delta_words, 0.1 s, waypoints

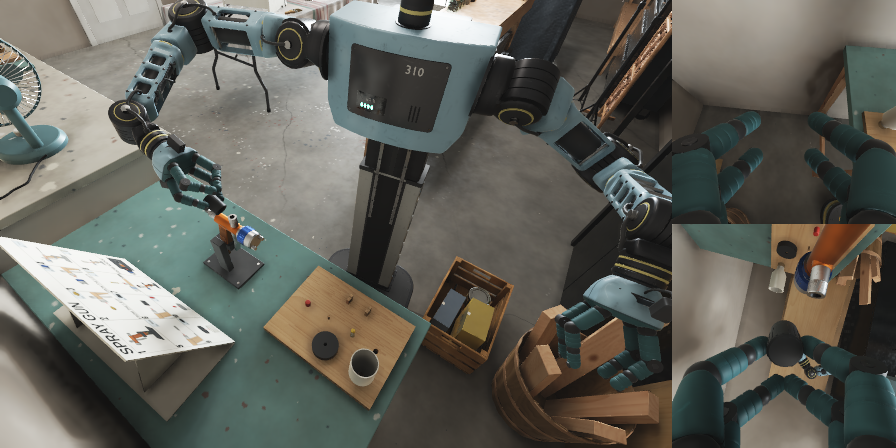R -229 447 459, 77 38 -52, 47 22 85, 21, tips 19 -18 130, 19 20 131, -19 6 127, -19 -6 127. L 394 468 149, -35 71 -62, -87 0 49, 39, tips 19 28 131, 19 -27 131, -19 -27 131, -19 27 131. Base. Camera 1559, 3 75 66, 100 -4 0

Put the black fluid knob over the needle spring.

R left 77 down 39 away 49 tipaway 13 cw 7 tipright 25 close 14t500512496i500480493m500495497r500506497 L right 0 tipleft 1 open 1i500500500m500500500r500500500 B500500500
